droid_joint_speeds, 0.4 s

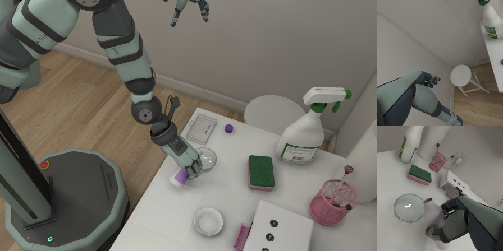R joints 135 12 -8 126 26 23 53, 434 -383 820, 12 7 -99, 47 -88 0, 35, tips 14 15 104, 17 62 105, 4 63 105, -11 61 102. L joints 132 -4 62 78 63 -10 -6, 561 -39 1016, 0 0 -100, -100 0 0, 81, tips 13 10 103, 18 -89 104, 3 -89 105, -11 -90 102. Torso joints 661. Camera 274 -786 1497, 23 60 -77, 94 -34 2

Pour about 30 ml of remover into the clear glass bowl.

[-0.04, -0.08, 0.04, -0.08, 0.05, -0.18, -0.02, 0.75, 0.000, 0.000, 0.000, 0.000, 0.000, 0.000, 0.000, 0.000, 0.000, 0.000, 0.000, 0.000, 0.00, 0.00, 0.00, 0.00, 0.00, 0.00, 0.00, 0.00, 0.000, 0.000, 0.000, 0.000, 0.000, 0.000, 0.000, 0.000, 0.000, 0.000, 0.000, 0.000, 0.000]
